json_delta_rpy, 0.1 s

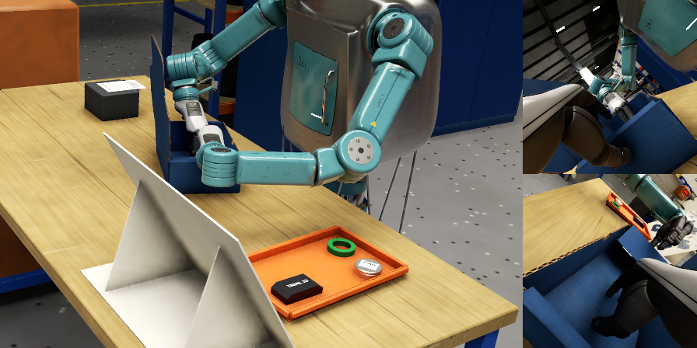R 420 -46 17, -1 0 -100, 15 99 -1, 24, tips 15 20 124, 15 73 125, 6 44 74. L 469 105 86, -19 -67 -72, 19 70 -69, 36, tips 15 -12 124, 15 -82 125, 6 -43 74. Base. Camera 1207 1557 765, -48 -78 -40, -87 48 9

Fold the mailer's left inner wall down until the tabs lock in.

{"right": {"grip": 0.31}, "left": {"position": {"x": -0.9, "y": -0.5, "z": -1.5}, "rotation": {"roll": 1.7, "pitch": -0.5, "yaw": 0.0}, "grip": 0.35, "index": {"index_x": 0.0, "index_y": 2.5, "index_z": 0.0}}}
